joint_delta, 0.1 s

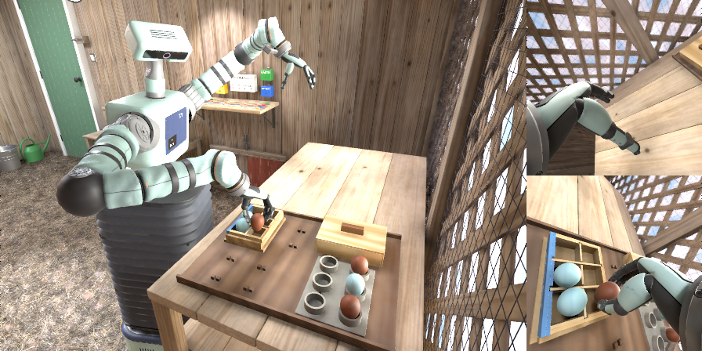R joints 30 86 -26 127 87 -62 40, 453 -272 88, 0 -3 -100, 88 48 -1, 34, tips 13 15 104, 18 61 106, 3 61 106. L joints 127 56 -79 91 123 -105 96, 544 110 388, 0 0 -100, -100 0 0, 81, tips 13 10 103, 18 -89 104, 3 -90 105. Torso joints 238. Base. Camera 580 -972 550, -14 90 -42, 99 14 -2

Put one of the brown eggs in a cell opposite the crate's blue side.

R503482482500466486514485t500507499i500497499m500497499 B500500500
